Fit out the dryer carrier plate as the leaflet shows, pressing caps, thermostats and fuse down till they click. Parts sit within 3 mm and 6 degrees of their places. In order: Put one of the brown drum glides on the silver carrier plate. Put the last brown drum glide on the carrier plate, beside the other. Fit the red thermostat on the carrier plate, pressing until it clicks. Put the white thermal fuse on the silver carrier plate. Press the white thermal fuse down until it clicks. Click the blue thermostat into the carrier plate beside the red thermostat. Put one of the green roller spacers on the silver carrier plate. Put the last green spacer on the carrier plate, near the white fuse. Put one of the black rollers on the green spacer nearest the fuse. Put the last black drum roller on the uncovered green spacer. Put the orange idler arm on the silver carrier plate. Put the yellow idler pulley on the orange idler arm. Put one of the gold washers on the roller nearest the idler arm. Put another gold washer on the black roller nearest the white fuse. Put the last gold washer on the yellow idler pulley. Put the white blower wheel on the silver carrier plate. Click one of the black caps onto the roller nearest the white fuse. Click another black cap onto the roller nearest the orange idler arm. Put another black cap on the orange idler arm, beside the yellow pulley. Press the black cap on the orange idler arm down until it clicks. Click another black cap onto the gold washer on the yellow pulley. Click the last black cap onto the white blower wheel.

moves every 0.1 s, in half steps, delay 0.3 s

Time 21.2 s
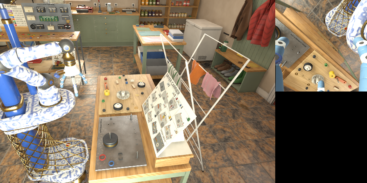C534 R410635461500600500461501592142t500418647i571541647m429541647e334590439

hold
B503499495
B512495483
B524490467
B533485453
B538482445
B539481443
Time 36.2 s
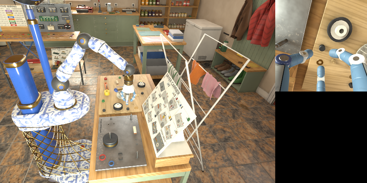C534 R488682494496600502510499600041t500472646i525514647m475514647e420580509

R462500623500546500500
R462500623500546500500
R464500624500546500500
R464502624500546500500
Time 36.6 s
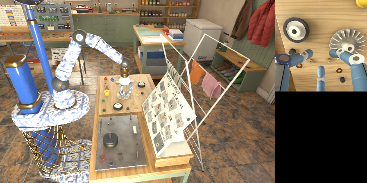C534 R480682521498600501541500591041t500472646i525514647m475514647e411578519

R462506623500546500500e470520558
R462508623500546500500e472526562
R464514622498546500500e474534563
R464520620500544500500e478540563
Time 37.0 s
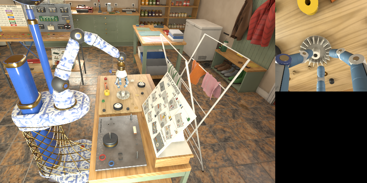C534 R473682547499600501569500572041t500472646i525514647m475514647e404580529

R470528609500542498500
R473532589500536498500
R482528562500526498500
R490520537502516500500
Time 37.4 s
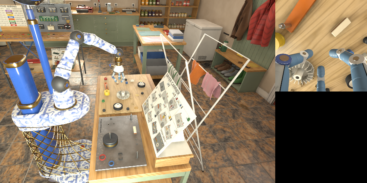C534 R465685573499600500589501546041t500472646i525514647m475514647e398587543

R498510514
R500504502
hold
hold
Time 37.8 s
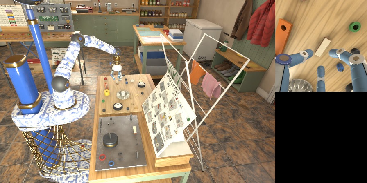C534 R461691588500600499596500527041t500472646i525514647m475514647e396594552

R502508502
R501520506
R501532508
R501536508
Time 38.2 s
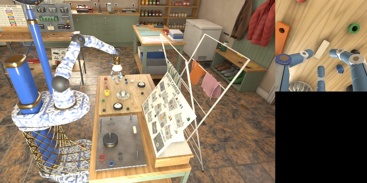C534 R461691588500600500596500526041t500472646i525514647m475514647e396594552

R499532504500498498500
R500520502t500502500i497499500m503499500
R498510500500500500500t500508500i492496500m508496500
Rt500511500i489494500m511494500
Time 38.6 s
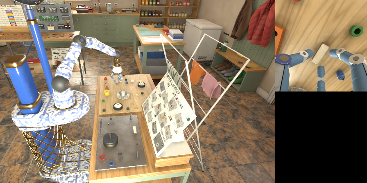C534 R461697590499600500596501526041t500472646i525514647m475514647e398597554

Rt500511500
Rt500503499i495497498m505497498
Rt500503498i496497497m504497497
R500496500
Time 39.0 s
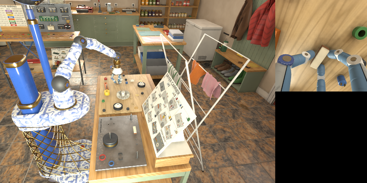C534 R461700590500600500596500527029t500478647i519511647m481511647e398598555

R500480498t500508497i496495498m504495498
R503458496
R505430481
R511414457500502500500e486456463
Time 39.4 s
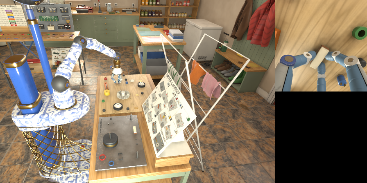C534 R461700590500600500596500527022t500479647i515510646m485510646e398598555

R521432420e493454456
R530464391500502500500t500507498i498495499m502495499e506458452
R537486372500504502500
R536494368
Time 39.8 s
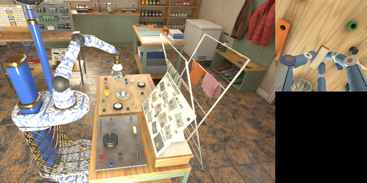C534 R463685584500600500597499526021t500480647i514509646m486509646e396589547

R536496366498502500500
R538498366498502500500
R538498366e528488462
R538500366498504500500e532494465
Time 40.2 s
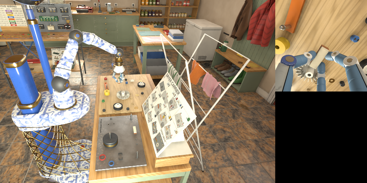C534 R469682561500600501597500524021t500479647i514509647m486509647e399583538

R536500366e534496463
R536500364498504500500e541498462
R538498366e545504463
R538498368e549508461
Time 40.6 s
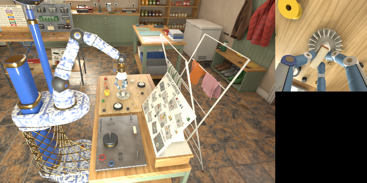C534 R477682532500600501597500523021t500479647i514509647m486509647e405580529

R538500368500502500500e551512460
R538500366500504500500e555516458
R538500366498504498500e556522454
R538498366e557526448
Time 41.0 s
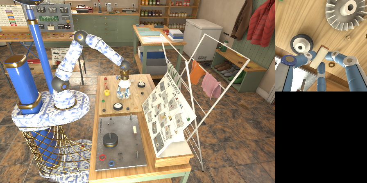C534 R484681504500600500598500521021t500479647i514509647m486509647e414580520

R538498366498502498500
R538500366498504500500
R538502366
R538504366498504498500
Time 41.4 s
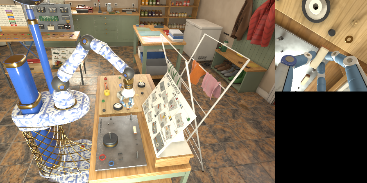C534 R491681475500600500598500519021t500479647i514509647m486509647e426585510

R538510366e554558418
R538518368e551568413
R536526380498502498500e543570412
R531530396e532568416
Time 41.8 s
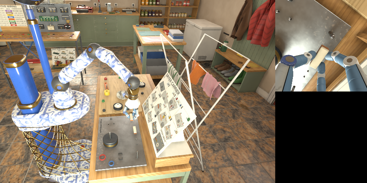C534 R499682447499600500599501517021t500479647i514509647m486509647e438593494

R522528427498502498500
R515524458
R507512483
hold
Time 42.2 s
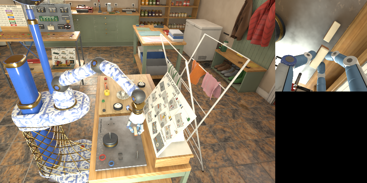C534 R505687421499600500599501516021t500479647i514509647m486509647e447608476

hold
hold
hold
R500506502
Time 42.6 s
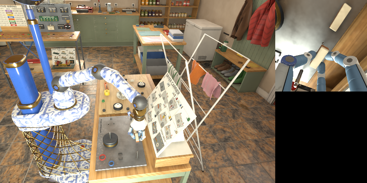C534 R507690415500600500599500515021t500479647i514509647m486509647e448613470

R500514502499500504500
R502520502499500506500
R502522502499500506500
R500518502499500504500
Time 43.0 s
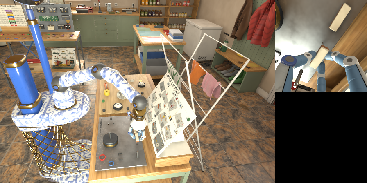C534 R507691416500600500599500515021t500479647i514509647m486509647e448613471

R498516500
R500516500
R500516500
R500514500
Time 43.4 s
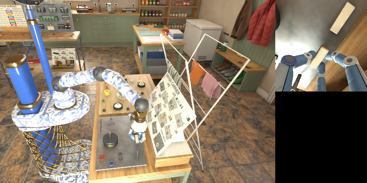C534 R507695416496600499599504515021t500479647i514509647m486509647e450617470

R500510500
R500506500
hold
hold
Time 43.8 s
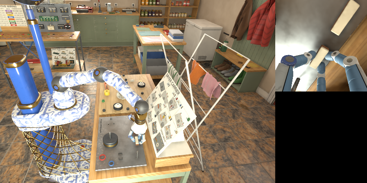C534 R507698416496600499599504515021t500479647i514509647m486509647e450618470

hold
hold
hold
R498502500
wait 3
Rt500504498i499497499m501498499
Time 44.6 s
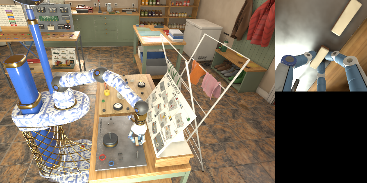C534 R507699416496600499599504515021t500479647i514509647m486509647e450618470

Rt500499500i499500500m501500500
Ri501500500m499500500
Rt500498500i502501500m498501500
Rt500498500i503501500m497501500
Rt500497500i504501500m496501500
Rt500496499i508503500m492504500
Rt500498499i509503500m491504500
Ri509503500m491503500
Ri506503501m494502501
R500490500i504502501m496501501
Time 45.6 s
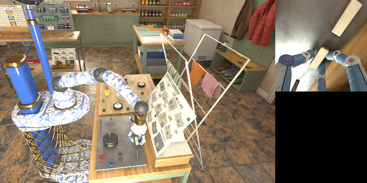C534 R507699416496600499599504515028t500475647i517511646m483511646e450618470

R500472500
R493454515500496500500t500499500i499500500m501500500
R483438542500492500500i498499500
R470440574500490500500m502499500
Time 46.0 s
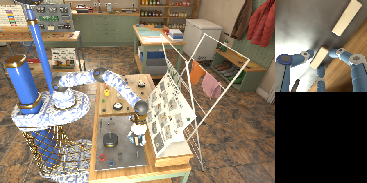C534 R507699416496600499599504515040t500474646i525514647m475514647e450618470

R457454600500488500500m502499500e463416591
R451474618502486500500e456422598
R448486623502486502500i499500500
R446492623502488502500
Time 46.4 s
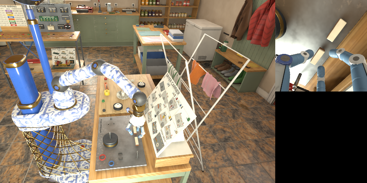C534 R504688424497600499598504520040t500473646i524514647m475514647e446607478

R446496623502488502500
R446500623500486502500
R448500623500486502500e434458558
R447500625502486502500e435464552
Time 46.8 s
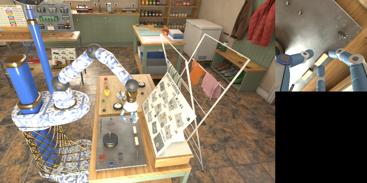C534 R494684449498600499596503529038t500473646i524514647m477513647e436591497

R448500623502486502500e432468542
R448500623502488502500e434470534
R448500621502488502500e435474528
R448500621502486500500e440478523
